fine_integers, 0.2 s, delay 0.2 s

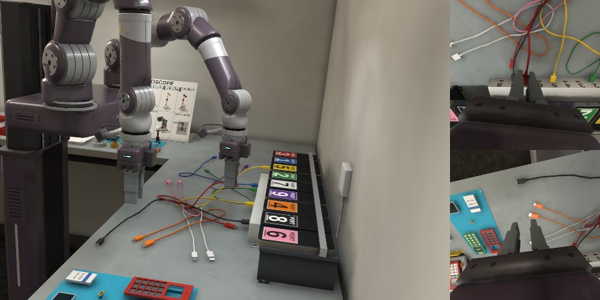R 275 -313 138, 0 0 -100, 1 100 0, 25. L 474 -83 118, 1 -1 -100, 20 98 -1, 12. Base. Camera 585 -1233 523, -11 96 -26, 99 14 8
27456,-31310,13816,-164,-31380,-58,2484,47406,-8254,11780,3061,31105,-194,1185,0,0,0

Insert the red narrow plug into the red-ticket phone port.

27460,-31309,13822,-159,-31385,-35,2484,48749,3288,11833,2322,31100,-63,0,2,0,0
